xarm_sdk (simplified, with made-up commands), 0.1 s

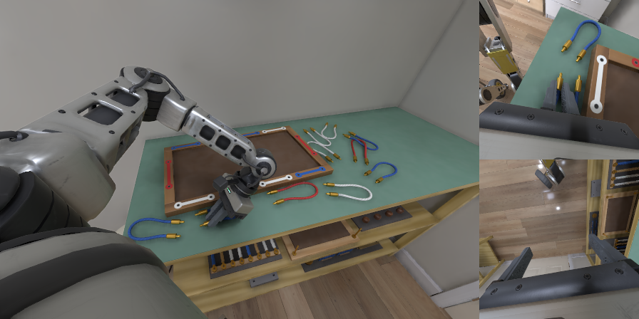R 300 -290 1054, 0 0 -100, 56 83 0, 110. L 274 259 858, -58 34 -74, 51 86 0, 11. Base. Head 35 41. Camera 109 49 1301, 61 44 -66, 58 -81 0
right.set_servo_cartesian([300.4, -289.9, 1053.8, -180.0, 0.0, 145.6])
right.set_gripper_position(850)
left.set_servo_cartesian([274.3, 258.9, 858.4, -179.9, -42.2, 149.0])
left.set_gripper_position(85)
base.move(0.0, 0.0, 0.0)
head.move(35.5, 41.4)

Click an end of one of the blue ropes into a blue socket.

right.set_servo_cartesian([300.3, -289.9, 1053.8, -180.0, 0.0, 145.6])
left.set_servo_cartesian([274.3, 259.0, 870.4, -179.6, -41.8, 148.8])
left.set_gripper_position(0)
base.move(-0.1, -0.2, 0.0)
